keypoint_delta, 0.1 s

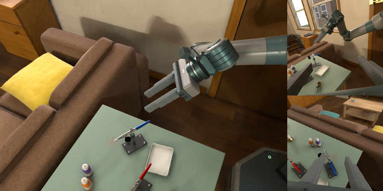R -12 602 435, -77 63 -10, -2 13 99, 54. L 265 529 59, -30 28 91, 95 2 31, 128. Camera 841, -4 80 60, 100 5 0

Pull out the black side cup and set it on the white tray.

R484498464504516530517510508 L500500500500500499500500499
